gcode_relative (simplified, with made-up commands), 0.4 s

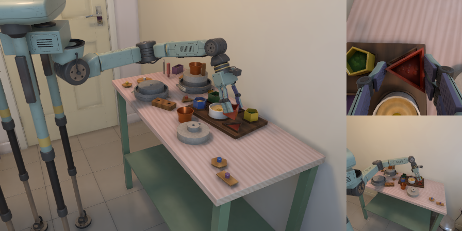R 862 -169 103, 25 -43 -87, -86 -50 0, 56. Base. Camera 475 -1202 650, 12 87 -48, 99 -14 0

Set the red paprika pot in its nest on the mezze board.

G91 G1 X7.2 Y-10.6 Z-20.6 A-0.4 B0.2 C-1.0 S46.5
